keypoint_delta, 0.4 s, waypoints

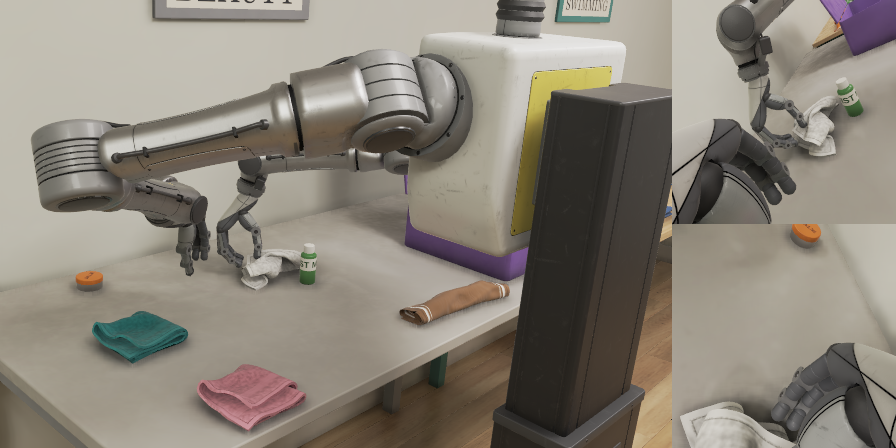R -161 622 1626, 41 91 -5, -91 41 0, 29, tips 15 30 133, 25 75 135, 6 76 135, -11 74 132. L -239 545 1386, 11 98 19, -16 20 -97, 38, tips 14 -23 134, 25 -78 135, 7 -78 135, -12 -78 131. Base. Camera 667, 2 31 95, 100 -7 0

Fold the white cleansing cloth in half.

R505499501494503498506497499t500501501i500494500m500493500r500495500 L500500501499501494499500503t500500500i500501500m500500500 B500500500
